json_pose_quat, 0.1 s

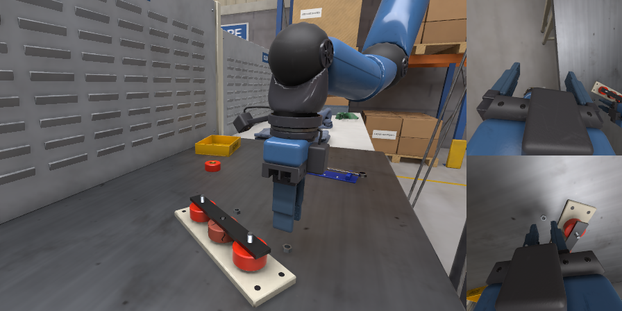R 543 19 59, 0 0 -100, 75 66 0, 27. L 444 408 284, 45 24 -86, 53 -85 4, 94. Base. Camera 722 308 248, -29 -91 -28, -95 31 0
{"right": {"position": [0.543, 0.019, 0.059], "rotation": [0.000, -0.411, -0.912, -0.001], "gripper": 0.027}, "left": {"position": [0.444, 0.408, 0.284], "rotation": [0.054, -0.926, -0.271, -0.256], "gripper": 0.094}, "base": [0.000, 0.000, 0.000]}

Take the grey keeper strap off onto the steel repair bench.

{"right": {"position": [0.562, 0.009, 0.090], "rotation": [0.000, -0.477, -0.879, -0.001], "gripper": 0.038}, "left": {"position": [0.444, 0.407, 0.284]}}
